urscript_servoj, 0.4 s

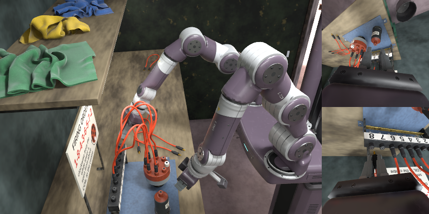R joints -5 54 -8 98 -105 -10 92, 633 -105 1033, 53 21 -82, -36 93 0, 14. L joints 17 21 2 139 -94 -22 43, 397 202 1070, 35 -29 -89, 61 79 -1, 24. Torso joints 813. Base. Camera 430 814 1831, 3 -81 -58, -100 1 -6
servoj([-0.0833, 0.9357, -0.1318, 1.7065, -1.8349, -0.1688, 1.6007]) # right
rq_move(218) # right
servoj([0.2936, 0.3686, 0.0360, 2.4274, -1.6381, -0.3911, 0.7522]) # left
rq_move(189) # left
set_torso([0.813])
set_base([0.000, 0.000, 0.0000])

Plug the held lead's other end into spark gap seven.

servoj([-0.1393, 1.0033, -0.1838, 1.6424, -2.0992, -0.1542, 1.9159]) # right
rq_move(255) # right
servoj([0.3530, 0.4110, -0.0464, 2.4124, -1.9399, -0.3753, 0.9544]) # left
